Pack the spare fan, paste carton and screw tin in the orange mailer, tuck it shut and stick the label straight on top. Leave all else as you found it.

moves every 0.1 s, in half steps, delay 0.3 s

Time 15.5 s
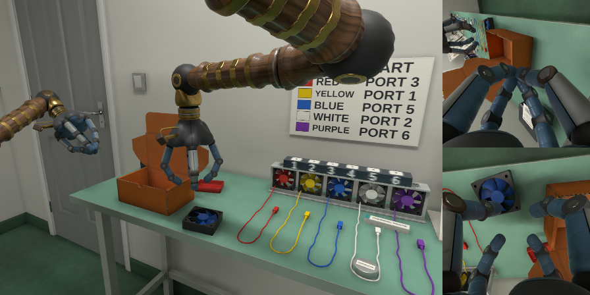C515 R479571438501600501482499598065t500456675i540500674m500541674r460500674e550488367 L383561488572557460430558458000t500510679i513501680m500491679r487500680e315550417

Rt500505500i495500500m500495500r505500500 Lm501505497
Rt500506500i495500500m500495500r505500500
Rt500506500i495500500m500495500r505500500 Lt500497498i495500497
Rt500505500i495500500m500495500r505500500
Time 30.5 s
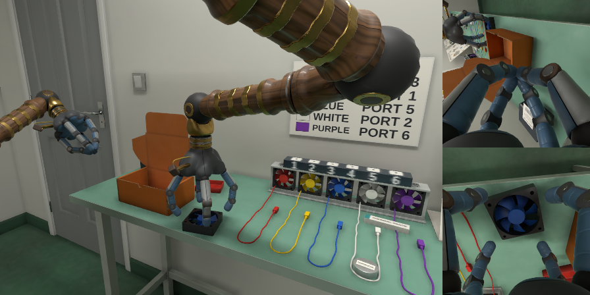C515 R486591428500600499481501598121t500429679i571500679m500571679r430500679e554497353 L383561488572557460430558458001t500512678i513502679m500491678r487502679e315550417

R501500497
Rt500504500i496500500m500496500r504500500
Rt500505500i495500500m500495500r505500500
Rt500505500i495500500m500495500r505500500
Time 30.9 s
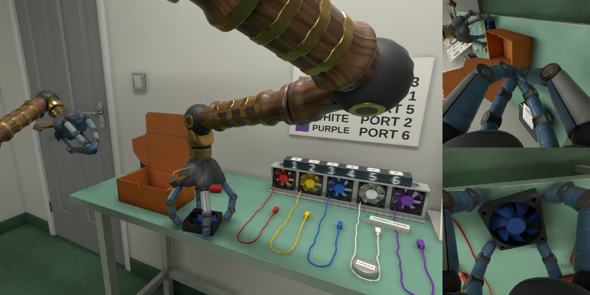C515 R486597428500600500481500598121t500429679i571500679m500571679r430500679e553500353 L383561488572557460430558458001t500512678i513502679m500491678r487502679e315550417

Rt500505500i495500500m500495500r505500500
Rt500505500i495500500m500495500r505500500
Rt500505500i495500500m500495500r505500500
Rt500505500i495500500m500495500r505500500
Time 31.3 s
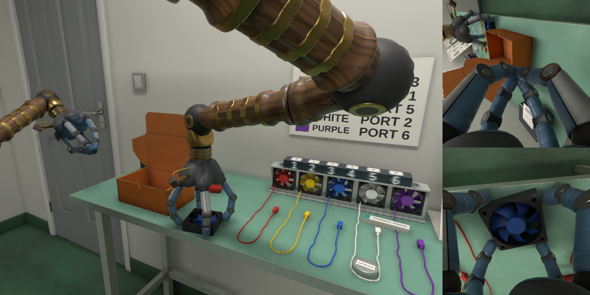C515 R486597428500600500481500598111t500435679i566500679m500566679r434500679e553500353 L383561488572557460430558458001t500512678i513502679m500491678r487502679e315550417

Rt500499500i495500500m500499500r501500500
Rt500503499i495500499m500495499r506500499
Rt500509499i489500498m500487498r513500498
Rt500514497i482500496m500481496r520500495 Lm500503498
hold
